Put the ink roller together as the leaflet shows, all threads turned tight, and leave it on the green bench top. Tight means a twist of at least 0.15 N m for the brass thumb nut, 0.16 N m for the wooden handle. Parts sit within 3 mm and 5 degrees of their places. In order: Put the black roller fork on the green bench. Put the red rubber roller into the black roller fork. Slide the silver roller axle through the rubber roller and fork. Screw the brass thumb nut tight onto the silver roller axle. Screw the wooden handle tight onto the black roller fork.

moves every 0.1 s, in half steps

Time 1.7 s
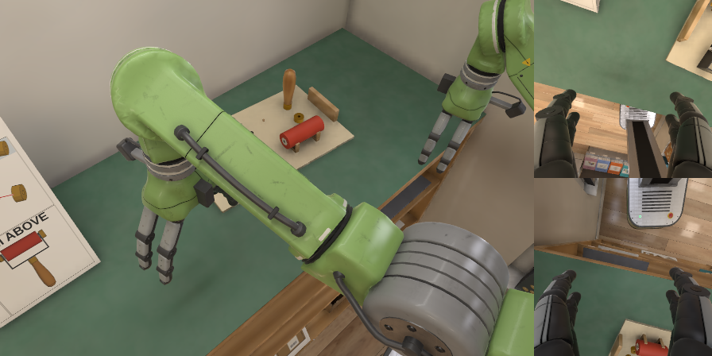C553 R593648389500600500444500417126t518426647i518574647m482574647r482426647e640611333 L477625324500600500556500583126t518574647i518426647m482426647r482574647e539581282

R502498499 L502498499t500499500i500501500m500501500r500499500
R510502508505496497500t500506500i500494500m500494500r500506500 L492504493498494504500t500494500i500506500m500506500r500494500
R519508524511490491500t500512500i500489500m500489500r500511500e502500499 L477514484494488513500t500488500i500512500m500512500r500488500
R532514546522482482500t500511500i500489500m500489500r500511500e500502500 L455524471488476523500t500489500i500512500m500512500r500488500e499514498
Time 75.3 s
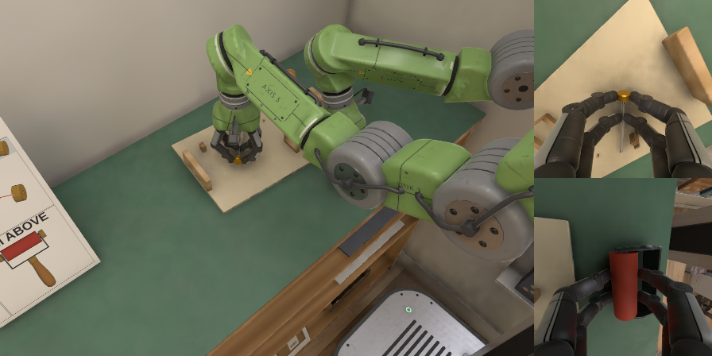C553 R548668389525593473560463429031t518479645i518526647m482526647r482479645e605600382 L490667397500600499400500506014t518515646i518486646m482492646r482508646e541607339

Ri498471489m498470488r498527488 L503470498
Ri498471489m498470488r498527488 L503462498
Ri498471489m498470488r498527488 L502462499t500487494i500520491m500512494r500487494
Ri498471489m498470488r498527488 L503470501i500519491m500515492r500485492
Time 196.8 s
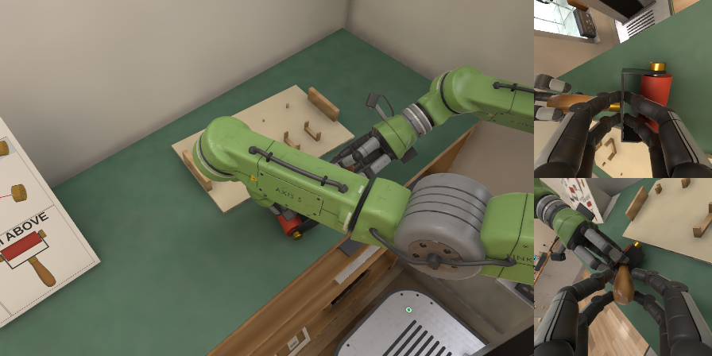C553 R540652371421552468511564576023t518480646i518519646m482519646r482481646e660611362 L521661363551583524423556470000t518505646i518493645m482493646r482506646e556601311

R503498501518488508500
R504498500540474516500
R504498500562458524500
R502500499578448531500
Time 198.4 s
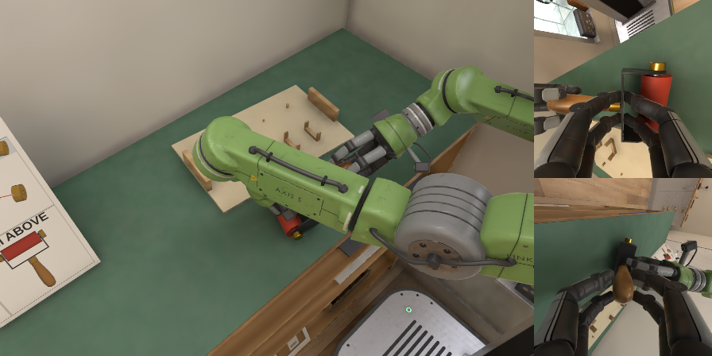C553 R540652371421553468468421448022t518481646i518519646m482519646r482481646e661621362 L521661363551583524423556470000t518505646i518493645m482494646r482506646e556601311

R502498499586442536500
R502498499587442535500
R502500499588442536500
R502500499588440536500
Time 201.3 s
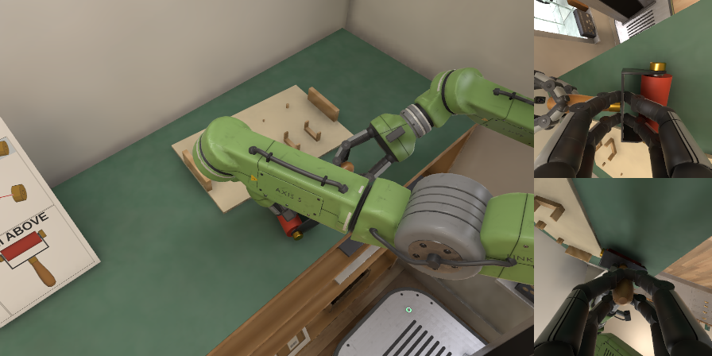C553 R540652371421553468553532422000t519496646i518507647m482506646r482495646e661625362 L521661363551583524423556470000t518505646i518493645m482494646r482506646e556601311

R502498499409560463500
R502498499409562463500
R502498499409562463500
R502498499409562463500
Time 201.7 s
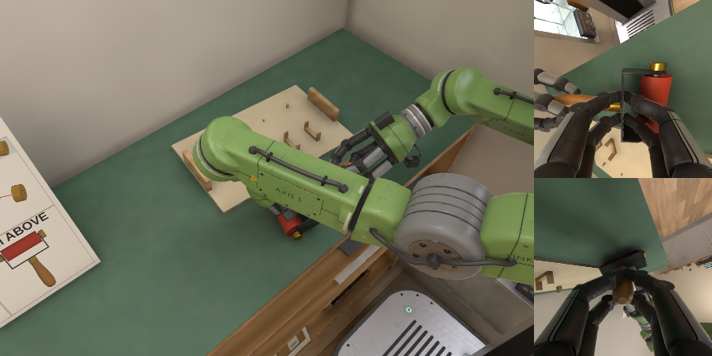C553 R540652371421553468512462408000t519496646i518507647m482506646r482495646e661623362 L521661363551583524423556470000t518505646i518493645m482494646r482506646e556601311

R502498499407562464500
R503498498407562464500
R503500498407560464500
R502498499409560463500
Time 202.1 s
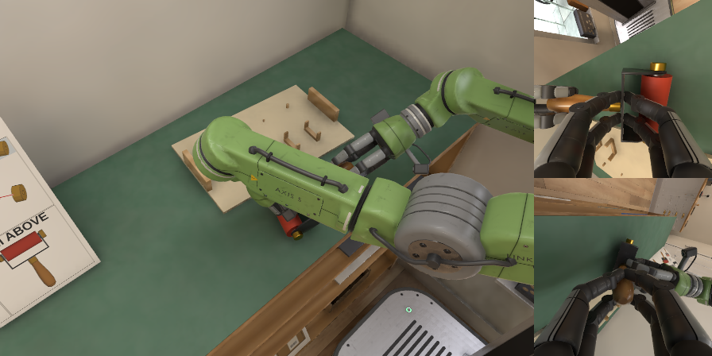C553 R540652371421553468462417458000t519496646i518507647m482506646r482495646e661621362 L521661363551583524423556470000t518506646i518493645m482493646r482506646e556601312

R502498499408562461500
R502498499408562461500
R503498498407562464500
R503498498407562464500
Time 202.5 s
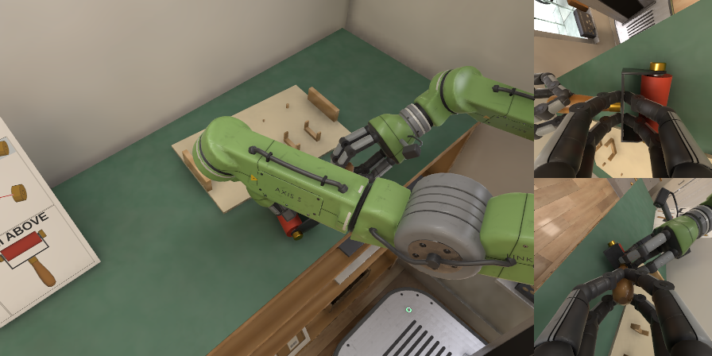C553 R540652371422553468438431537000t519496646i518507647m482506646r482495646e660619362 L521661363551583524423556470000t518505646i518493645m482493646r482506646e556601312

R502498499409562463500
R502498499409560463500
R503498498409560463500
R503500498409562463500
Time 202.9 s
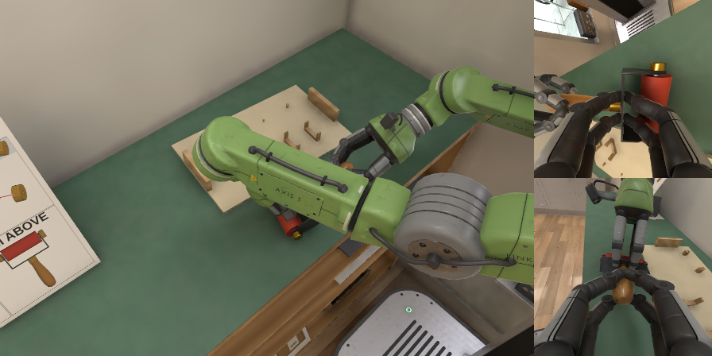C553 R540652371422553467457492590000t519496646i518507647m482506646r482495646e660616362 L521661363551583524423556470000t518506646i518493645m482493646r482506646e556601312

R502498499409562463500
R502498499409562463500
R503498498415558466500
R503498498446536478500
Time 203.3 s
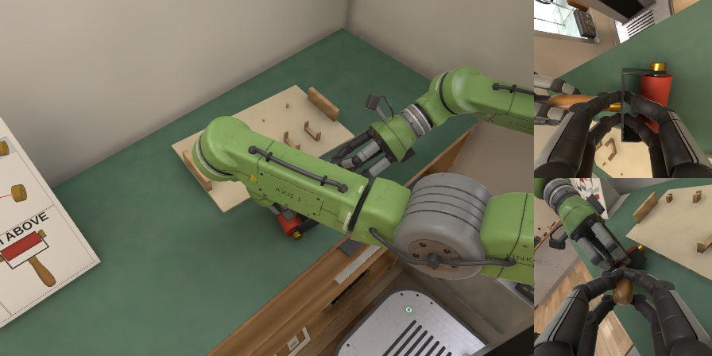C553 R539652371421552468505558582000t519496646i518507647m482506646r482495646e660612362 L521661363551583524423556470000t518505646i518493645m482493646r482506646e556601312

Rt499517491
R503498501497502499500t499510494i500481489m500484491r500517490
Rt499496498i500498496m500500498r500500497
Rt500486500i500511499m500512501r500487500
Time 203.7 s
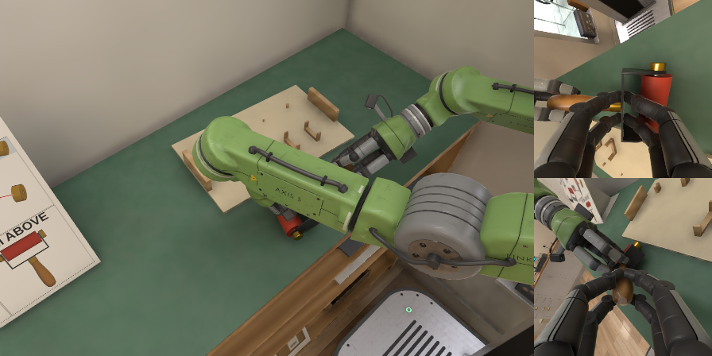C553 R539652371421552468512564576000t519495646i518507647m482506645r482494646e660611362 L521661363551583524423556470000t518505646i518493645m482493646r482506646e556601312

R503498498t500486501i500513500m500513501r500485500
Rt500489502i500514501m500513502r500485501
Ri500508501r500493501
Rt500499500i500502500m500502500r500499500
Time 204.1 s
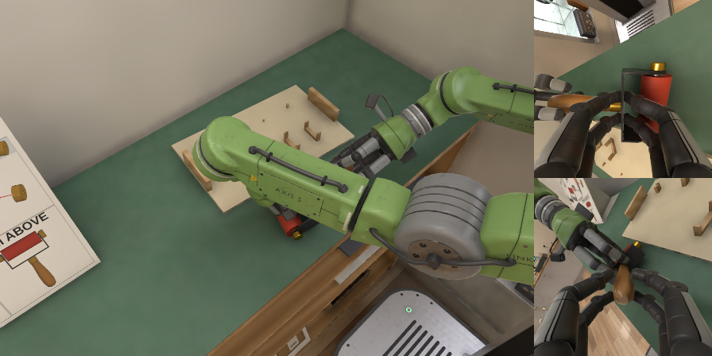C553 R540652371421552468512564576023t519481647i518520647m482520647r482480646e660611362 L521661363551583524423556470000t518505646i518493645m482494646r482506646e556601312

Ri500499500m500499500r500501500
hold
Rr500501500
Ri500499500
hold
R502498499503498501500
R503498501518488508500
R504498502537476516500
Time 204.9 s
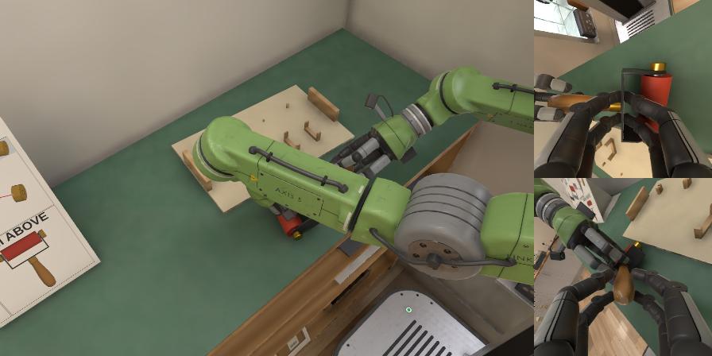C553 R540652371421552468508560579022t519481647i518519646m482519647r482481646e660612362 L521661363551583524423556470000t518505646i518493645m482494646r482506646e556601311

R504498500561460525500
R502498499579448533500
R502500499587442535500
R502500499587442535500
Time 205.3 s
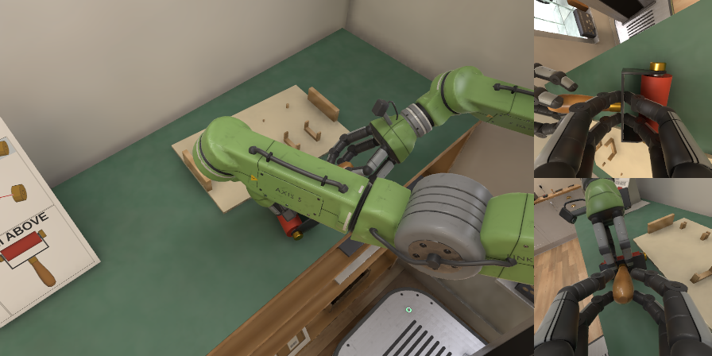C553 R540652371421552468468510594022t519481647i518519646m482519647r482481646e661615362 L521661363551583524423556470000t518506646i518493645m482494646r482506646e556601311

R503500498587442535500
R502498499588440536500
R502498499588440536500 Li500533477r500468479
R502498499588442536500
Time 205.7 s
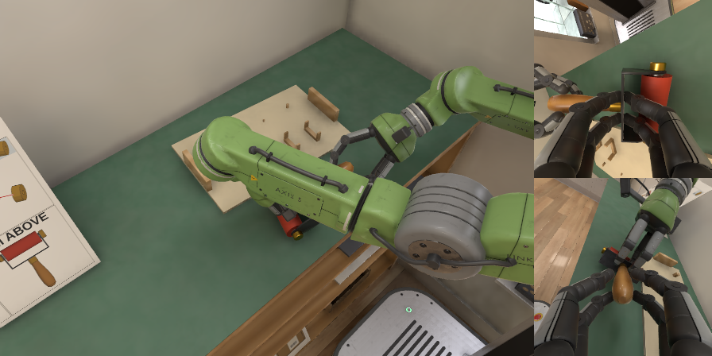C553 R540652371421553468440445558022t519481647i518519646m482519647r482481646e661618362 L521661363551583524423556470000t518506646i518493645m482494646r482506646e556601311

R502500499588442536500
R502500499587440535500
R502498499587440535500
R502498499588442536500
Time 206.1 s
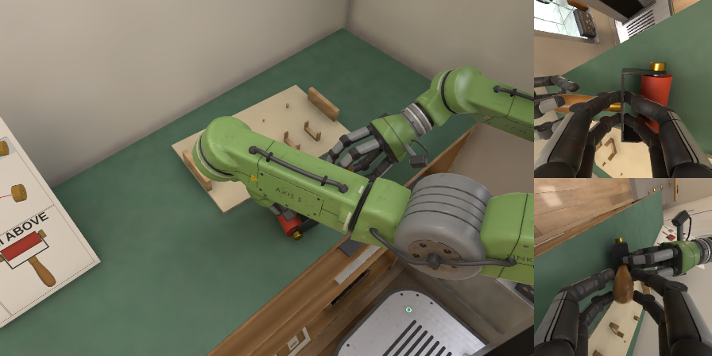C553 R540652371421553468450415484022t519481647i518519646m482519647r482481646e661620362 L521661363551583524423556470000t518506646i518493645m482494646r482506646e556601311

R502498499587442537500
R502498499588442536500
R503500498588442536500
R502498499588440536500
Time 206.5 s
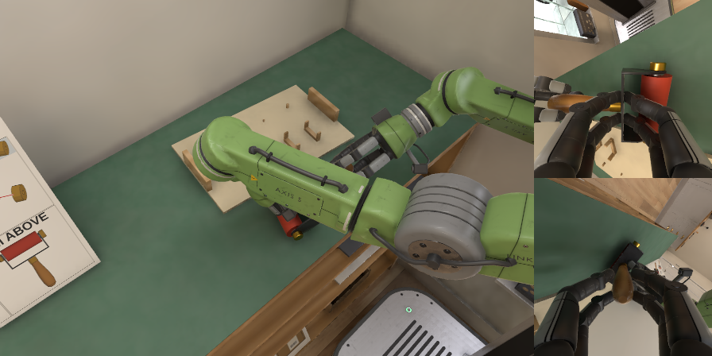C553 R540652371421552468492440421022t519481647i518519646m482519647r482481646e661623362 L521661363551583524423556470000t518506646i518493645m482494646r482506646e556601311

R502498499587440535500
R502498499587442535500
R503500498588442536500
R502500499588442536500
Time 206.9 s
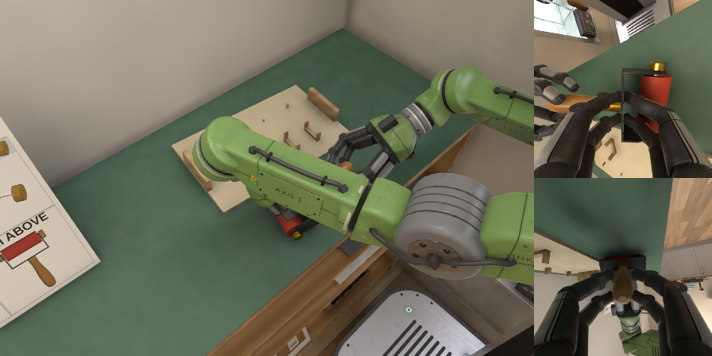C553 R540652371421553468540503408022t519481647i518519646m482519647r482481646e661624362 L521661363551583524423556470000t518505646i518493645m482494646r482506646e556601311

R502500499588442536500
R499500498582446533500t500503500i500498500m500497500r500502500
R499498498552466521500t500505500i500495500m500495500r500504500
R502500499518486508500t500505500m500495500r500504500
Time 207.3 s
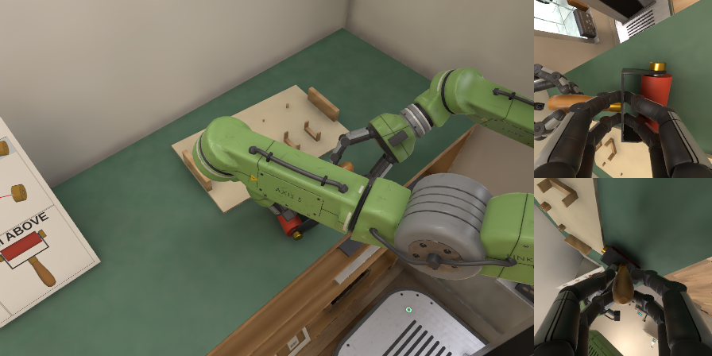C553 R539652371421553468561556443018t519484647i518517647m482517647r482482646e660625362 L521661363551583524423556470000t518506646i518493645m482494646r482506646e556601311

R503500498504498502500t500505500i500495500m500494500r500504500
Rt500505500i500495500m500494500r500504500
R502498499t500505500i500495500m500494500r500504500
Rt500505500i500495500m500494500r500504500
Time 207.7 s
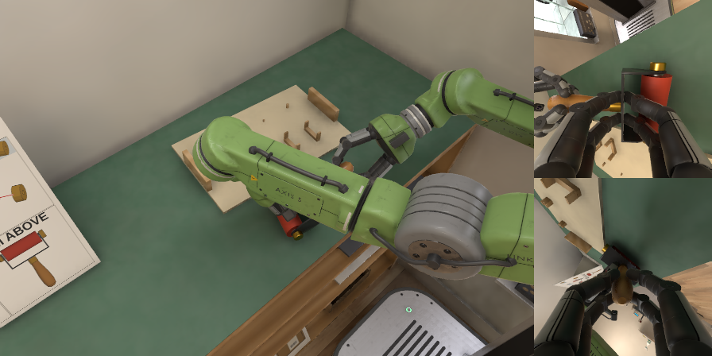C553 R540652371421552468561558445005t519490647i518511647m482510647r482487646e661625362 L521661363551583524423556470000t518506646i518493645m482494646r482506646e556601311

Rt500505500i500495500m500499499r500505500
Rt500505500i500495500r500505500
Ri500495500m500500499r500505500
Rr500506500
Rt500504497i500492496m500494497r500506497
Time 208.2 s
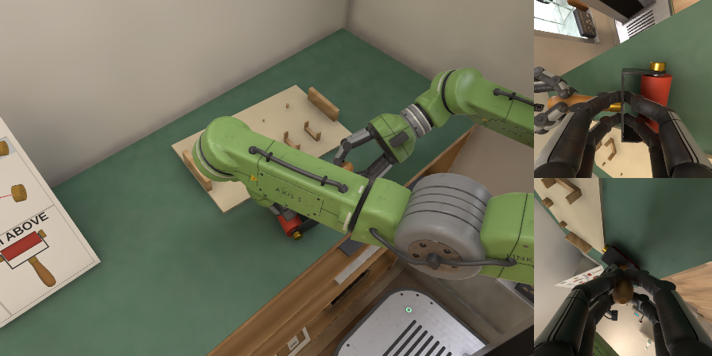C553 R540652371421552468560558445000t519494647i518509648m482511647r482491648e660625362 L521661363551583524423556470000t518506646i518493645m482494646r482506646e556601311

R502500499494504497500t500511494i500483491m500484493r500515492
R502500499463524484500t500517491i500474485m500475487r500524486
R502498499428546472500t500518490i500472484m500475487r500525486
R503498498412558464500t499516491i500475486m500480489r500521488
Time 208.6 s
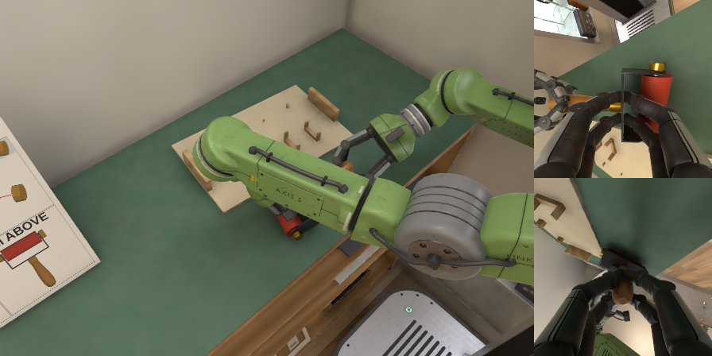C553 R539652371421552468554533423000t519496646i518507647m482506645r482495646e660625362 L521661363551583524423556470000t518505646i518493645m482494646r482506646e556601311

R503498498409562463500t499517491i500473485m500478488r500523487
R502498499409562463500
R503498501407562464500
R503498501407562464500
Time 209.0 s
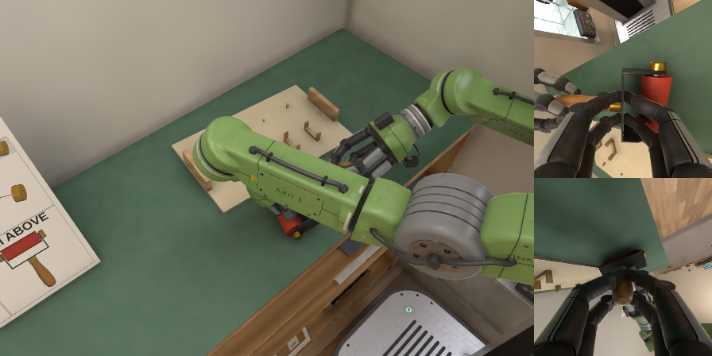C553 R539652371421552468512463408000t519496646i518507647m482506645r482495646e660623362 L521661363551583524423556470000t518505646i518493645m482494646r482506646e556601311

R502498499409560463500
R503498498409560463500
R503498498409562463500
R503498498407562464500
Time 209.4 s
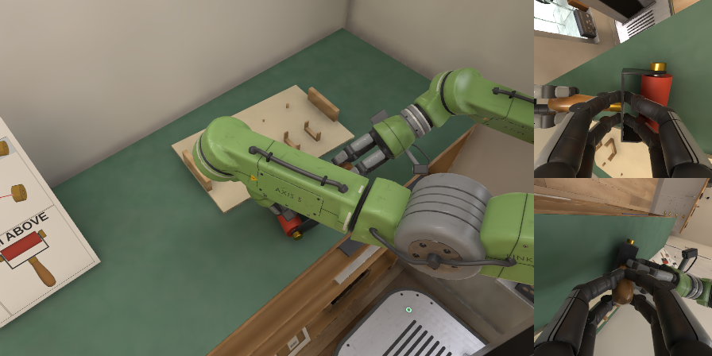C553 R539652371421553468463418457000t519496646i518507647m482505645r482495646e660621362 L521661363551583524423556470000t518506646i518493645m482494646r482506646e556601311

R504500500407560464500
R503500501408560461500
R502498499408562461500
R503498498409562463500
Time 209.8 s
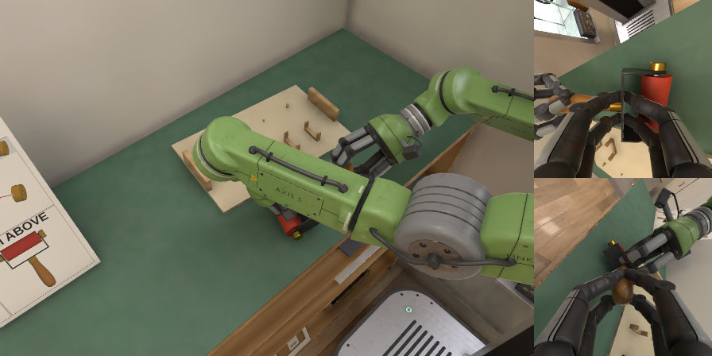C553 R539652371421553468438430536000t519496646i518507647m482505645r482495646e660619363 L521661363551583524423556470000t518505646i518493645m482494646r482506646e556601312

R503498498409562463500
R503498498407562464500
R503498498407562464500
R503498498409562463500
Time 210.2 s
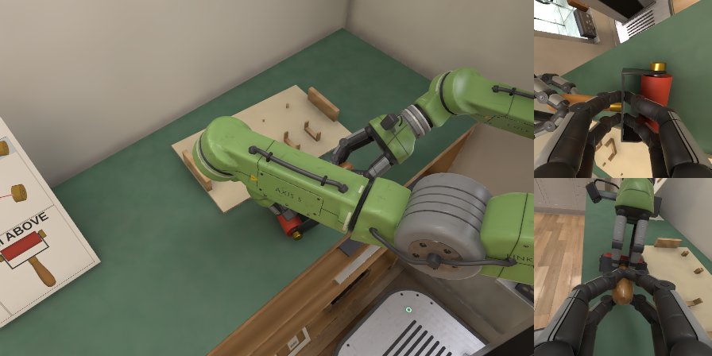C553 R539652371421552468457491590000t519496646i518507647m482506645r482495646e660616362 L521661363551583524423556470000t518506646i518493645m482494646r482506646e556601312

R502498499409560463500i500473484
R502498499409560463500
R502498499414558464500
R503498498446536478500
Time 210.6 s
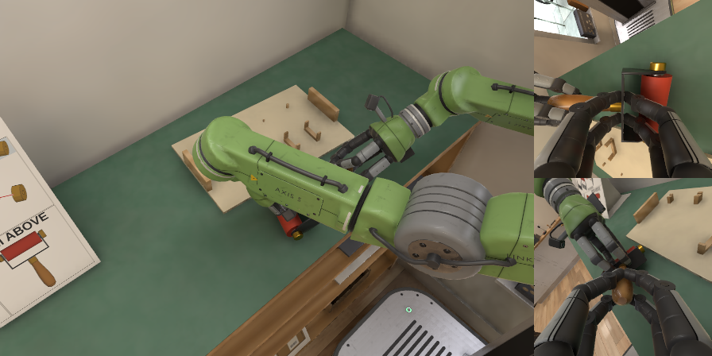C553 R539652371421553468504556582000t519497646i518507647m482505645r482495646e660613363 L521661363551583524423556470000t518506646i518493645m482494646r482506646e556601312

R503498498479514492500i500474485
Rt499509494i500482490m500486493r500515492
Rt499495499i500499497m500501499r500499498
Rt499486501i500510500m500512502r500488501
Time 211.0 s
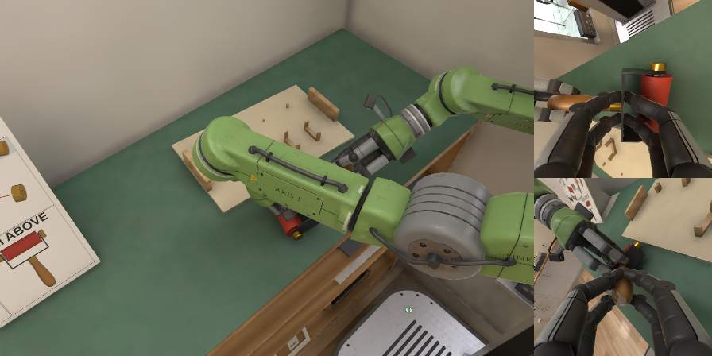C553 R539652371421553468512564576000t519495645i518507646m482506645r482494646e660612363 L521661363551583524423556470000t518506646i518493645m482494646r482506646e556601312

Rt499485501i500513500m500514502r500486501
Rt500488501i500513501m500515502r500486502
Rt500496500r500493501
Ri500502500m500502500r500499500
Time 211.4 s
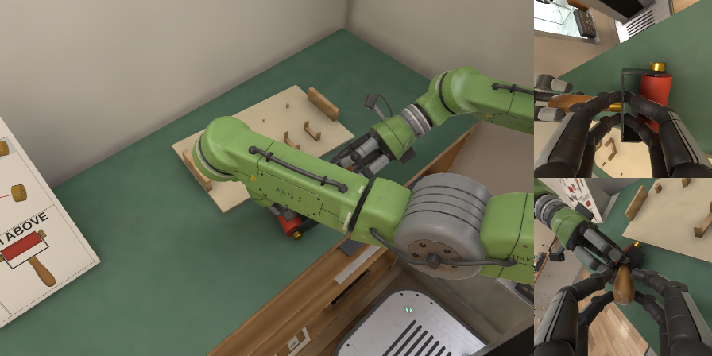C553 R539652371421553468511564576024t518480647i518520647m482521647r482480647e660612363 L521661363551583524423556470000t518506646i518493645m482494646r482506646e556601312

Ri500499500m500499500
Ri500498500m500498500
hold
Rm500499500
hold
R503500501504498502500
R504498500518488508500
R505498501537474516500
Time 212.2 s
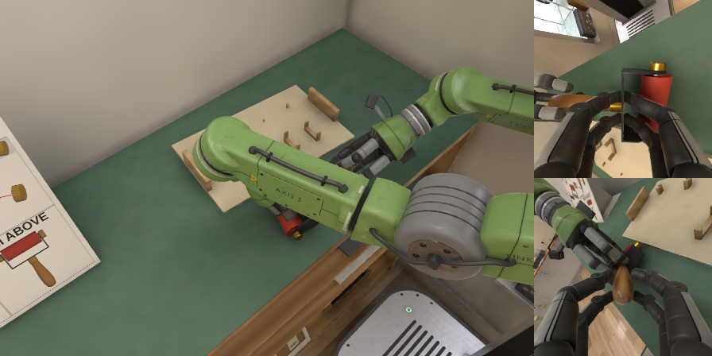C553 R540652371421553468507560580023t518480647i518519647m482519647r482480647e660612362 L521661363551583524423556470000t518506646i518493645m482494646r482506646e556601311

R503498501561460525500
R503498501579448533500
R502498499586442536500
R502498499588440536500
